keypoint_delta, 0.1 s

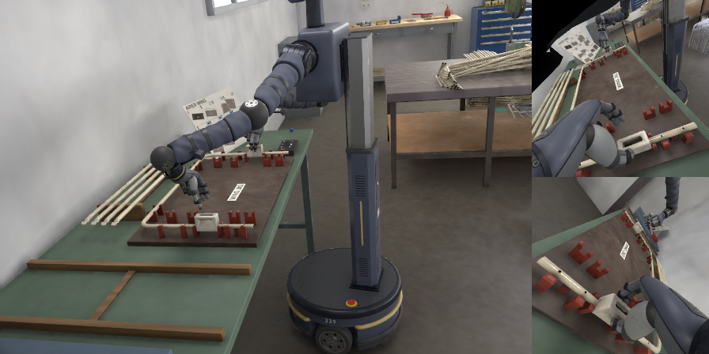R -126 678 2055, -27 96 0, -24 -7 -97, 23, tips 14 29 124, 24 66 125, 7 68 124, -10 43 56, -22 42 51. L -274 616 1383, 24 97 -4, -9 -1 -100, 50, tips 15 -14 125, 24 -79 126, 7 -79 126, -10 -40 66, -21 -39 59. Base. Camera 1562, -4 37 93, 99 11 0

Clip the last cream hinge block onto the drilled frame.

R499513500499500487506502515t507540481i497478492m499480491r500500500l500500499 L498501500501499496502499505t500500500i500500500m500500500r500500500l500500500
